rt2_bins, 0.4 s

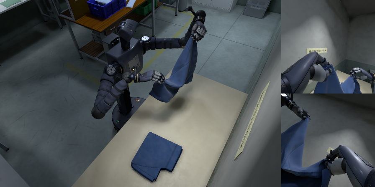R 493 -157 1283, 76 40 -51, 45 24 86, 0, tips 17 47 121, 21 60 125, 3 60 125, -12 54 122, -27 57 109. L 524 134 1439, -7 -85 -52, -75 39 -53, 0, tips 19 -45 121, 19 -59 126, 4 -55 125, -13 -50 122, -28 -52 109. Base. Camera 931 -851 2147, -43 47 -77, 79 61 -7

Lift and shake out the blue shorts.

0 130 134 111 129 128 120 255 128 128 128 128 128 128 128 128 128 128 128 128 128 128 128 135 128 155 156 89 145 255 128 127 127 128 128 128 128 128 128 128 128 128 129 129 128 128 128 128
